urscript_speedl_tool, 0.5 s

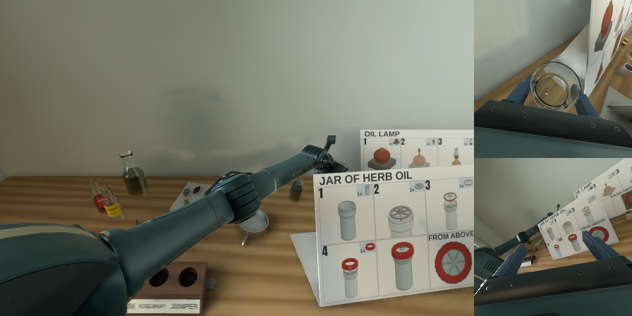R 503 191 -39, -39 7 92, 86 39 34, 110. L 373 386 561, 68 58 44, 54 0 -84, 74. Base. Head 30 30. Camera 500, 0 50 87, 100 0 0

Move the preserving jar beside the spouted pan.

speedl(in_tool([0.000, 0.000, 0.000, 0.00, 0.00, 0.00]), a=5) # right
rq_move(0) # right
speedl(in_tool([0.044, 0.012, -0.127, -0.04, -0.01, 0.03]), a=5) # left
rq_move(114) # left
set_base([0.000, 0.000, 0.000])
set_head([0.00, 0.00])
